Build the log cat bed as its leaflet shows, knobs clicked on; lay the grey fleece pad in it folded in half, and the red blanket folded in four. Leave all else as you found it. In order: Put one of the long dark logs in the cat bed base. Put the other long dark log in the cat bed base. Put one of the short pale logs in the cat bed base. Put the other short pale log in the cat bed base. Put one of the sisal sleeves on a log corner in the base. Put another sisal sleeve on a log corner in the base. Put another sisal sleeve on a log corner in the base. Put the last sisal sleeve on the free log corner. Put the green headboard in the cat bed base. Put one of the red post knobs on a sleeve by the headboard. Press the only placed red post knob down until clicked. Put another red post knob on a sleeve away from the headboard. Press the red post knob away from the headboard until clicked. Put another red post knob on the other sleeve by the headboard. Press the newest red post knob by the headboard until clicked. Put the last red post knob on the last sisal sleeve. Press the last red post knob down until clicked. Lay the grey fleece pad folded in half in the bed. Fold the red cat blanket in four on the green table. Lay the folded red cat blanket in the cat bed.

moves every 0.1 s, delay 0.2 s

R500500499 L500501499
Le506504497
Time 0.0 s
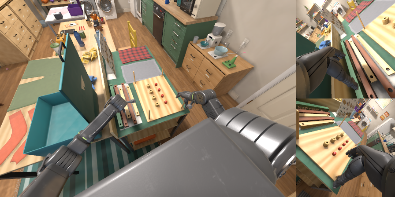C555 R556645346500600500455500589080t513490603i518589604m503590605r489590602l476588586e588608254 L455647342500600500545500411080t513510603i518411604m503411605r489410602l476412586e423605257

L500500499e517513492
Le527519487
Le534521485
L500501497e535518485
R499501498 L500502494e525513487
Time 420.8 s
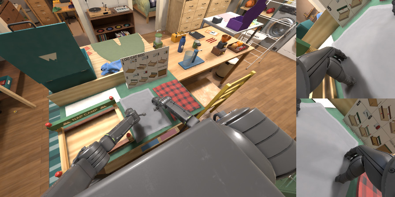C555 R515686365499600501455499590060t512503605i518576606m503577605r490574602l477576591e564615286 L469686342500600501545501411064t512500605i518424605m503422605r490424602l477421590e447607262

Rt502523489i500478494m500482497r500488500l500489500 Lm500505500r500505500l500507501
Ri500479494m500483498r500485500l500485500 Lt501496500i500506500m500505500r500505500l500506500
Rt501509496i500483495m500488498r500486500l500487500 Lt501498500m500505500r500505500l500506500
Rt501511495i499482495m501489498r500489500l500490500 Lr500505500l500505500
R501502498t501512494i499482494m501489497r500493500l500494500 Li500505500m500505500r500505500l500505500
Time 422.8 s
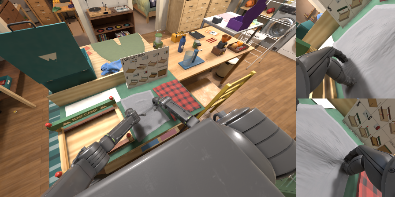C555 R515686365499600502455498589001t515541599i517555605m504554606r489548603l476549592e565615286 L469686342499600501545502411054t512500604i518435606m503432606r490454602l476454592e447607261

hold
Lt501494501i500503500m500501500r499495500l499497501
Rt500519489m500486495r500498500l500499500 Lt501480500i499510498m500505499r500481499l499483500
R500503497i494478491m500486494 Lt502466496i499517495m500510498l500482500
Lt503459491i499522493m500512497r501489500l501487499
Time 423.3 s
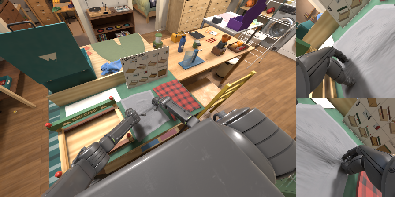C555 R515686365499600502455498589001t517541599i523554606m504554606r489547602l477548592e565615286 L469686342499600501545502411051t512499604i518438606m504433605r489460603l477459592e447607261

Rt501520489 Lt504462488i499520493m500514498r500502500l501500499
Rm500486494 Lt503475489i499516495m500512498r500509500l500508500
L499501499t503480491i500516495m500510499r500510500l500510500
R502502498t503519488i500476490 Lt504478489i501518494m500509498r500509500l500509500
Rl500499500 L498502498t505476488i502519493m500508498r500508500l501507500
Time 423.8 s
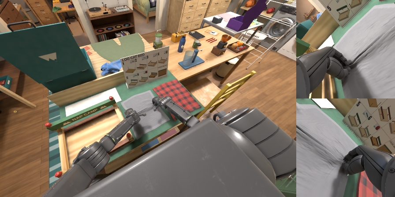C555 R515686365499600502455498589001t514541600i517555606m504553606r489546603l477547592e565615286 L469686342499600501545501411006t513470602i515454602m504448603r489447602l477446592e448607261

Rr500498499 L499503497t505474487i501520492m500508498r500507499l501505500
L500503497t504472486i499521492m501508498r501507499l500505500
Lt504471485i498522491m501508498r501506499l500504500
L500502497t504469484i497522489m501509497
Lt504467484i497523488m500509497
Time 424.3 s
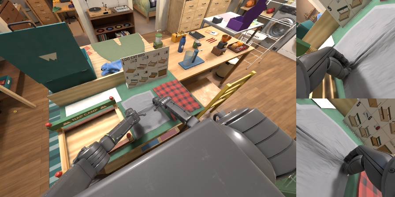C555 R515686365499600502455498589001t513541599i514555606m503553606r489545602l477546592e565615286 L469686342499600501545502411003t513472603i518457605m503455603r489457603l477457592e448607261

Lt504466483m500509497
R502503498 Li496523487m500509496
Lt504465482m501510495
L501502497
L501502497m502509496
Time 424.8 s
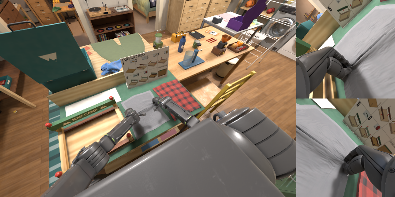C555 R515686365499600502455498589001t513541599i514555606m503553606r489545602l477546592e565615286 L469686342499600501545502411002t513473604i518458606m503459604r489460602l477460592e447607261

R502502499
hold
hold
R502503498
hold
hold
R502502498
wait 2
R502503499
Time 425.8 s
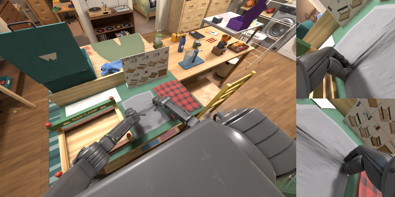C555 R515686365499600502455498589001t513541599i514555606m503553606r489545602l477546592e565615285 L469686342499600501545502411002t514473604i519457606m504459605r490461602l477460592e447607261

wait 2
R502500498 L501500498
R502497498 L501497497
R503494498 L501493497e491499501
R502490498 L501490497e488498502
R502488498500500499500t504520488 L501487498e487496503
R500487498 L500487498e488497503
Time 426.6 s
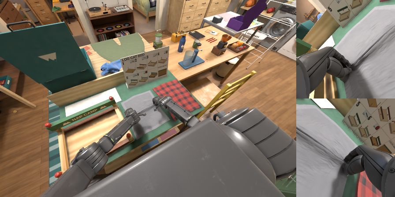C556 R515685364499600501455499589000t513541599i514555606m503552606r489545602l477546592e565615285 L469684341499600501545501411002t514472604i519457606m504459605r490461602l477460592e446607260

R500487499 L500487498e489496503
R500487499 L500487498e489496503
R501484499501500501500 L500484499501500500500e487495504
R501481499502500501500 L500481498502500501500e486496502
R500475499503500502500 L499476498503500502500e485497500
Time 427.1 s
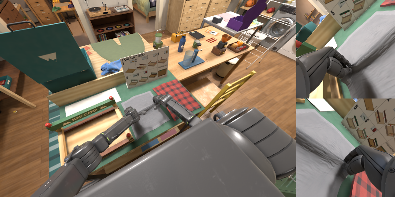C556 R515679364500600501455499589000t513541600i514555606m503552606r489545602l477546592e568615284 L469679341499600501545501411002t514472604i519457606m504459605r490461602l477460592e440606261

R500471498504500502500 L500471498504500502500m501510494e485497499
R500465498505500503500 L500466498505500502500
R500462498506500503500 L500462498505500503500
R500460498506500503500 L499460498506500503500
R500459498506500503500 L500459498506500503500t504465481
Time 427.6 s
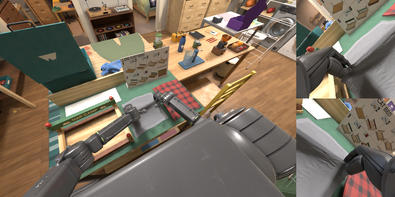C556 R516668364497600506455493589000t513541599i514555606m503552606r489545602l477546592e572614282 L469668341497600507545507411002t514472604i519457606m502459605r490461602l477460592e434604261

R500459498506500503500 L500459498506500503500
R500459498506500503500 L501459498506500503500
R500459498506500503500 L503459498506501503500e509515484
R501459497506500503500 L502459497506501503500e529530469
R501459496507500504500 L501460495506500504500m502510495e543536462
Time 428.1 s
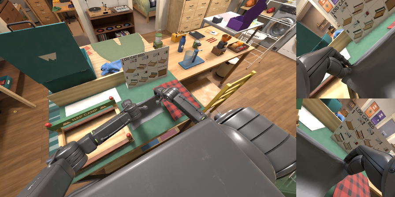C556 R515651364493599515455483588000t513541599i514555606m503552606r489545602l477546592e577612280 L469650341492599515544517412001t513472604i519457606m502459605r490461602l477460592e428603261

R502459494507500504500 L498461494507499504500e543528466
R502462494507500504500 L499464493507499504500e538519475
R502466494506500503500 L500467494507499504500e531512482
R501472496505500502500 L500473495506499504500e524507488
R500476496504500502500 L500477496505499503500i495524487e518504492
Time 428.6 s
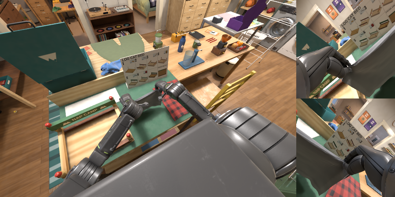C555 R516634363487596524457473586000t513541599i514555606m503552606r489545602l477546592e582610278 L470633340488596524543527414001t514472604i519457606m505459605r490461602l477460592e441614248

R500482497504500502500 L500483496503500502500e513502495
R500487497 L500487497502500501500e509502497
R500492498t504519489
R500496498 L500496498501500501500
hold
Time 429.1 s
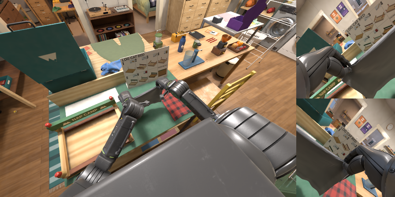C555 R516625362485594530457467584000t513541599i514555606m503553606r489545602l477546592e584608277 L470625339485594529543533416001t514471604i519456606m505458606r490461602l477460592e449616244

hold
hold
hold
hold
hold
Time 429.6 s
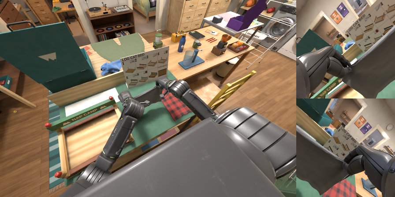C555 R516625362485594530457467584000t513541599i514555606m503553606r489545602l477546592e584608277 L470624339485594530542533416001t514471604i519456606m505458606r490461602l477460592e449616244

hold
hold
hold
hold
hold
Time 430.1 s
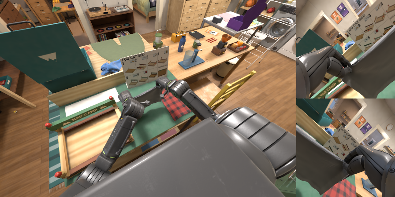C555 R516625362485594530457467584000t513541599i514555606m503553606r489545602l477546592e584608277 L470624339484594530542533416001t514471604i519456606m505458606r490461602l477460592e449616244

hold
hold
hold
hold
hold
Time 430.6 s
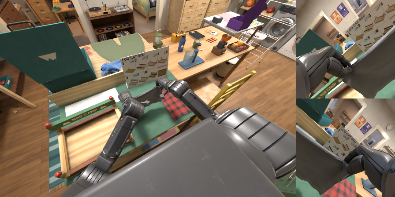C555 R516625362485594530457467584000t513541599i514555606m503553606r489545602l477546592e584608277 L470624339484594530542533416001t514471604i519456606m505458606r490461602l477460592e449616244

hold
hold
R497499498 L497499497
R495499496 L495499496
R490498494 L490499494
R486498492 L486499492
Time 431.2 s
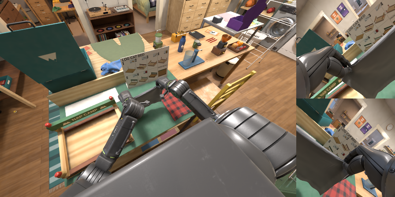C555 R516625362485594530457467584000t513541599i514555606m503553606r489545602l477546592e584608277 L470624339484594530542534416001t514471604i519456606m505458606r490461602l477460592e449616244

R481498490 L482499489
R478499488 L478499487
R473499486 L473499485e493506481
R469498484 L469499483500499500500e494506477
R465498482501499500500 L465499481
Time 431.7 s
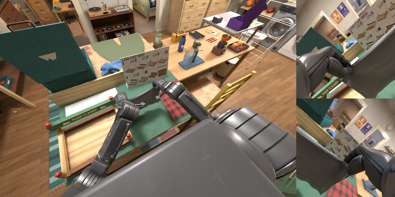C555 R510624359485594530457467584000t513541599i514555606m503553606r489545602l477546592e579611277 L464624336485594530542533416001t514471604i519456606m505458606r490461602l477460592e445618241

R462498480 L462499479
R460498479 L460498478501499500500
R458498479 L459499477
R458498479 L459498478
R458498478500499500500 L459498478
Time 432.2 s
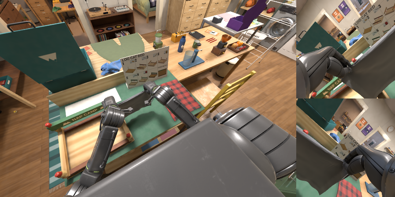C555 R495625353485594530457466584000t513541599i514555606m503553606r489545602l477546592e567617275 L449624329485594530543533416001t514471604i519456606m505458606r490461602l477460592e439620231

R459498478 L459498478500499501500e483500475
R459498479e471505502 L460499478e486499474
R460498479e475502508 L460499478e485498474
R460498479e475501507 L460499478e479494474
R460499479500499501500 L460498478500499500500e475492474
